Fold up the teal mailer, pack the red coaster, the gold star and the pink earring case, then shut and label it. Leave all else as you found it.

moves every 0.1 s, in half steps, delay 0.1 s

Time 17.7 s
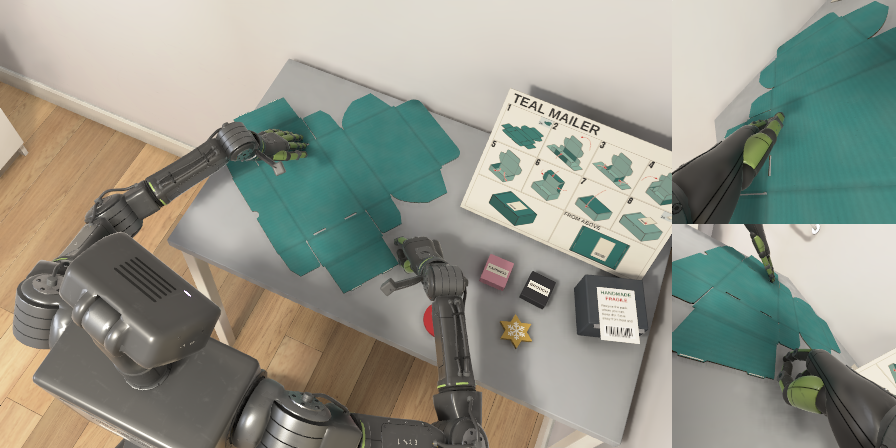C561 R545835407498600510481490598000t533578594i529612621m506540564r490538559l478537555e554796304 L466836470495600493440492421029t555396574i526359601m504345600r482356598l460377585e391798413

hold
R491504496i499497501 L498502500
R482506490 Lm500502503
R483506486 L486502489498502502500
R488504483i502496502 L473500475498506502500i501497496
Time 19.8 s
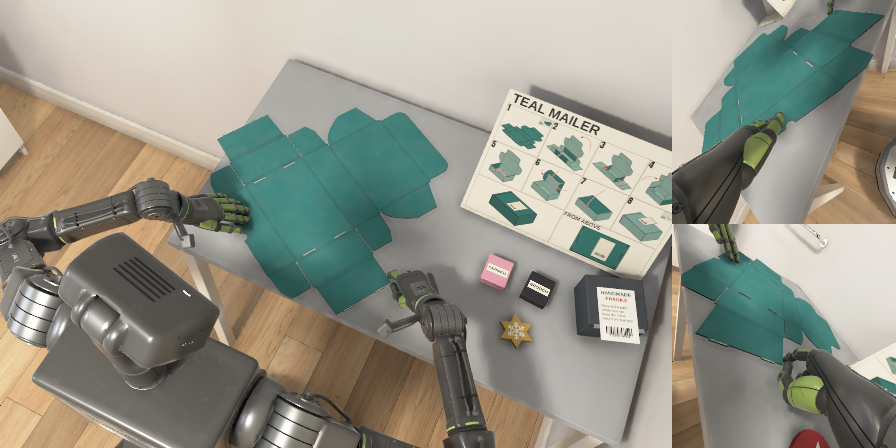C561 R541835387497599510476489597000t533578594i529610621m506540564r490538559l478537555e558786284 L431834423487599492418485445028t555396574i526359601m504347602r482356598l460377585e344797398

R499506477496498499500 L477500448495510505500m502504505
R499506479 L482500455497508503500
R499504485 L488500471497506503500
R500504492494498499500 Lm502505505
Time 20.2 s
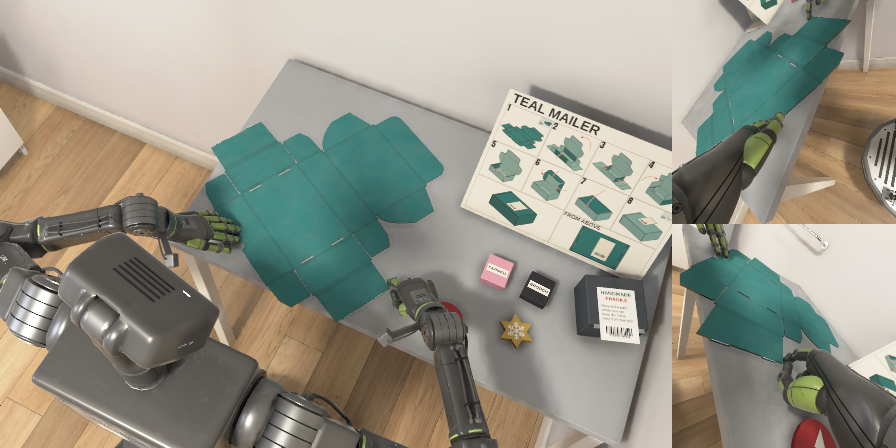C561 R541835383497599511475489596000t533578594i528609622m506540564r490538559l478537555e558782281 L426834412485599492414483451028t555396574i526359601m504346602r482356598l460377585e338794394

Lm502506505
R499506496i500493502 Lm502505505
L498500498m502504504
L497480497m502504504
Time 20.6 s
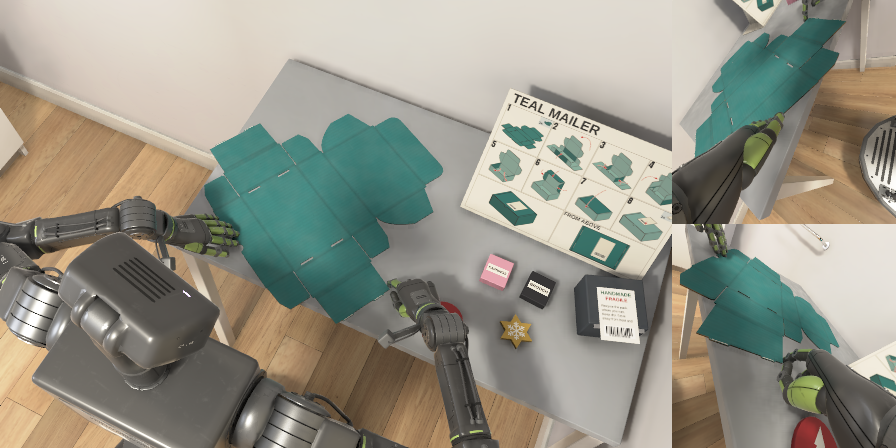C561 R541835383497599510475490596000t533578594i529609622m506540564r490538559l478537555e558782281 L425833411484598492414482452028t555396574i526359601m504347602r482356598l460377585e337794394

L498454502m502504504
L512456536502496502500m500499500
Ri501494502 L528478574505490505500m499496497
L538492595505488505500m498497496
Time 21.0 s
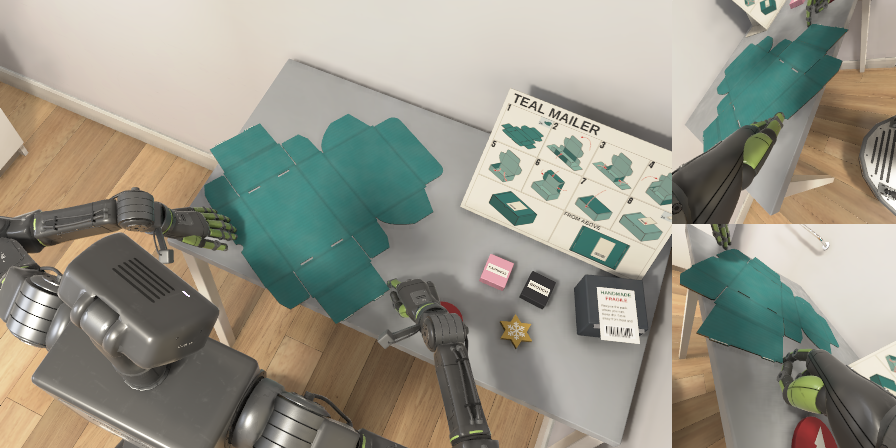C561 R541835382497599510475490596000t533578594i528609621m506540564r490538559l478537555e558782281 L426827414484598492415482451026t555396574i526359601m506350606r482356598l460377585e340792397

L539494599507486506500
L537494599509486506500
L537494597509486504500m500501500
L537494597509488504500m500501500
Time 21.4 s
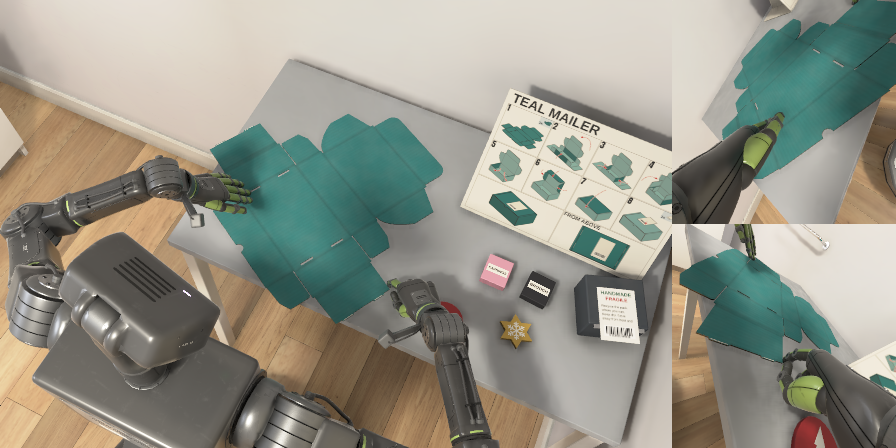C561 R541835383497599510475490596000t533578594i529609621m506540564r490538559l478537555e558782281 L434825435480598494421480442027t555396574i526359601m504350606r482356598l460377585e354796406

L537494597509488504500m500496495
L537494599509486504500
R499504496 L537494599509486504500
R505496503i500495502 L537494599509486504500
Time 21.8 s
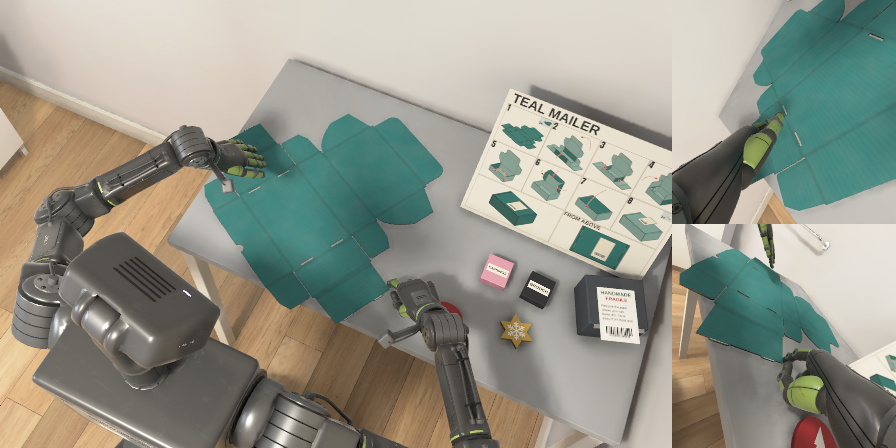C561 R541835383497599510475490596000t533578594i529609621m506540564r490538559l478537555e558782281 L442824457476597497428480433026t555396574i526359601m504350607r482356598l460377585e370794414

R513486513 L536498594509488504500m500501500
R506484526 L526522574510490502500
R486490534i498498501 L514550544508494502500m500497496
R478502526i499504499 L504556519m500494493
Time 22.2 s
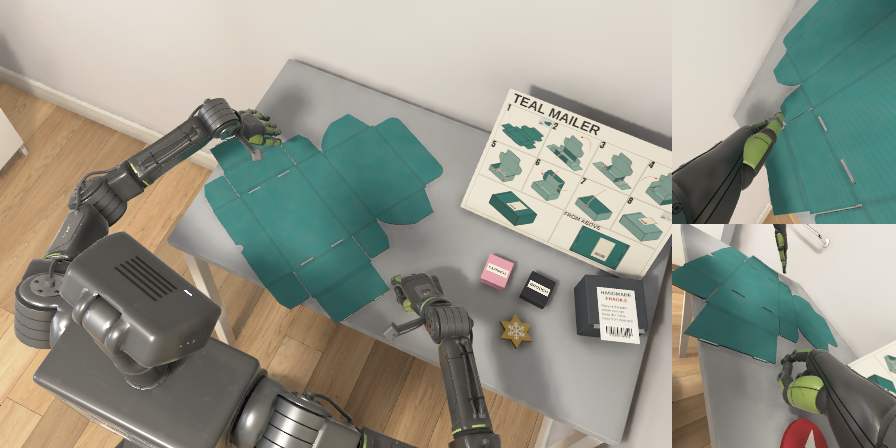C561 R543834386497600508474491596000t533578594i529605623m506540564r490538559l478537555e558784284 L450826477473596499436481426025t555396574i526359601m504352609r482355598l460377585e385790418

R481514512i500505498 L497544503
R489512502i500505498 L495524497
hold
Ri501501499 Li501497496m501498497
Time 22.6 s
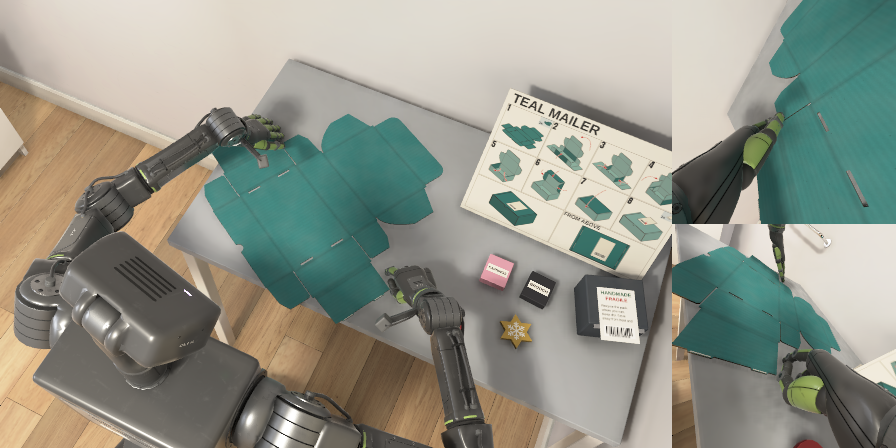C561 R540835389498600509475491596000t533578594i528609622m506540564r490538559l478537555e557788288 L451834479473596501436483425028t555396574i526359600m503348604r482355598l460377585e387793417

L498508500
L497506497i501497495m502498497
R495504497i501500500 L493506486i501497495m502498496
R491504494i501499501 L487504475i501497495m502498496
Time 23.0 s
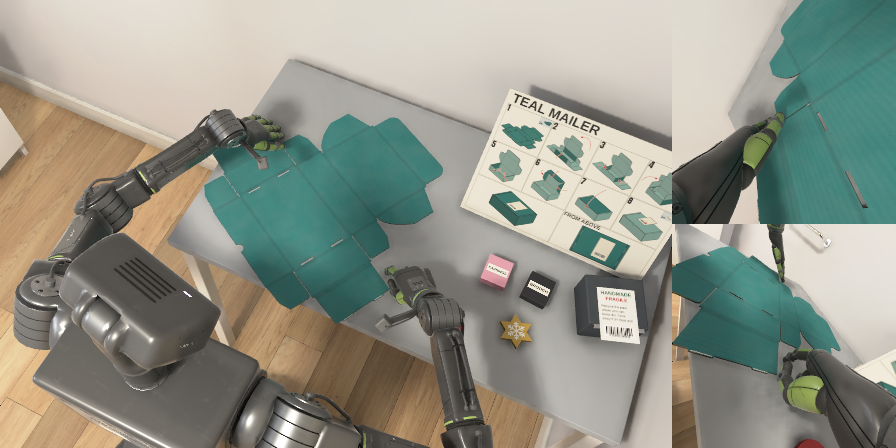C561 R540835390497600509475491596000t533578594i528610621m506540564r490538559l478537555e557788288 L451835479474596502436484425028t555396574i526358600m503348604r482355598l460377585e387793417

R488504489 L476504464i501498495m503499497e464506494
R489504487i502499501 L464502459496502501500i501498495m503500497
R491502486i502497501 L456502457496504501500i501501498m502502499
R495502487i502496502 L456500459498504502500i501498496m501501498
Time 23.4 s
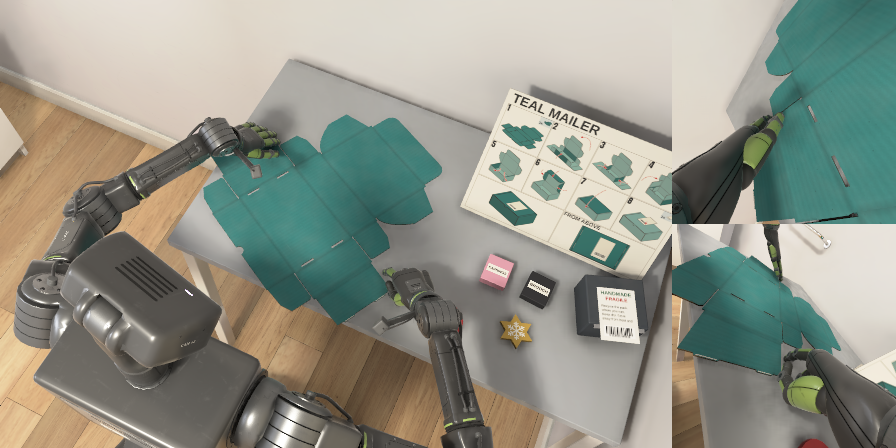C561 R539836388497600509475490596000t533578594i528613620m506540564r490538559l478537555e557788286 L447835473474596502436484425031t555396574i527356595m505345599r482355598l460377585e379795415

R499502487i501495502 L454500459498504502500i501500500m500501500
R499502487i501494502 L453502456498506502500i500501501m499500501
R499502485i500494502 L453500452498506500500i500502503m499501503
R501502486i500493503 L454500448498506500500i500502503
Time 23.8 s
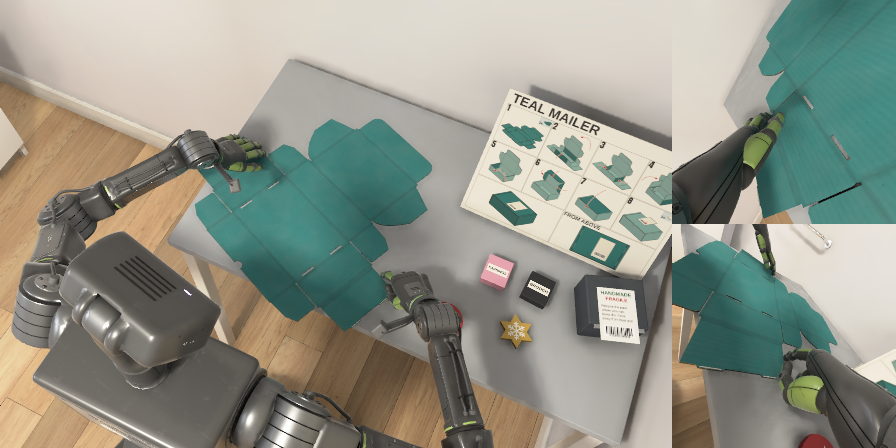C561 R538836387497600509475491596000t533578594i530613620m506540564r490538559l478537555e558786285 L437835464473596502433483428031t555396574i527354592m506345597r482355598l460377585e367796411

R503502488i499493503 L455500445498506502500i500502504m499502504
R503502488i499492503 L456500443498506502500
R505504487i499493503 L456500443498506502500m500503504
R505504487i499493503 L458502443498506502500i500502503m501502502
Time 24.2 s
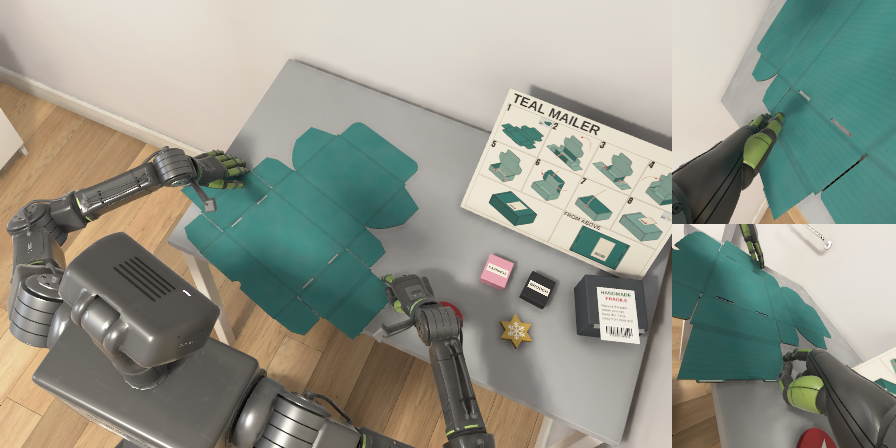C561 R539835385497600509475490596000t533578594i530612621m506540564r490538559l478537555e558784283 L428835452474597504430484431031t555396574i527355594m504345599r482355598l460377585e353796405

R505504489i499492503 L464502442498504502500i500501502m501502503
R505504489i498493502 L468502443498504502500i500502503m501501502
R505504489 L469502446498506502500i501503504
R503504488i498492502 L473502449497506503500m501503504
